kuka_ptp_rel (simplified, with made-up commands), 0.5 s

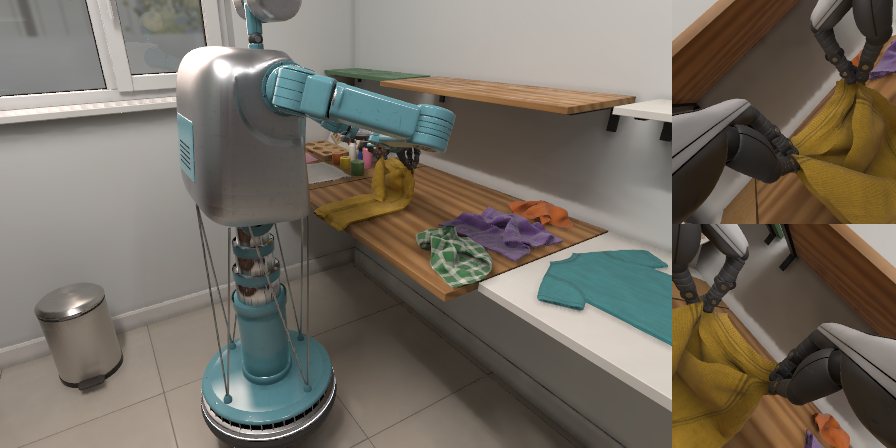R joints 79 39 -100 117 3 -63 89, 531 -77 932, 41 12 -91, 87 27 42, 0, tips 15 38 124, 21 50 125, 5 48 125. L joints 76 38 -97 117 3 -64 87, 526 70 927, 40 -12 -91, -87 27 -42, 0, tips 15 -36 124, 21 -50 126, 5 -50 125. Torso joints 314. Base. Camera -339 -1116 1328, 45 79 -41, 87 -50 -2

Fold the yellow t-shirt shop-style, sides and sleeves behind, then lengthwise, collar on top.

R: PTP_REL {A1 1.44, A2 -3.66, A3 0.17, A4 -10.61, A5 9.23, A6 6.79, A7 -4.70}
L: PTP_REL {A1 2.11, A2 -2.04, A3 0.61, A4 -6.41, A5 8.02, A6 4.22, A7 -3.74}
